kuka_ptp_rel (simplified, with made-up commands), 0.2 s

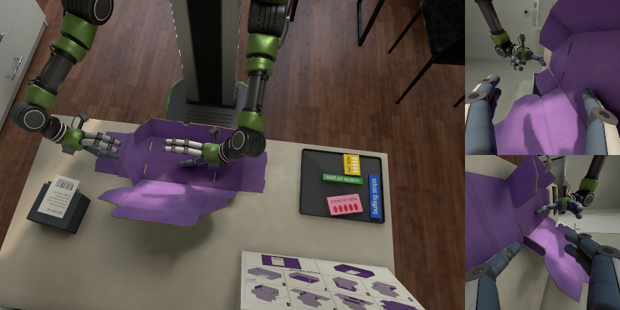R joints 20 13 64 31 -87 -110, 514 -184 92, 8 95 -31, 2 31 95, 69, tips 0 -44 145, 12 43 147, -12 43 147. L joints -2 8 64 43 -72 -97, 500 -1 85, 9 -98 -16, -2 16 -99, 126, tips 0 72 147, 12 -74 147, -12 -74 147. Torso joints 757. Base. Camera 879 193 1034, -39 -3 -92, -12 99 2

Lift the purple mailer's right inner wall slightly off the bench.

R: PTP_REL {A1 0.92, A2 -2.10, A3 5.17, A4 -6.71, A5 -0.79, A6 0.67}
R: GRIP(70.2)
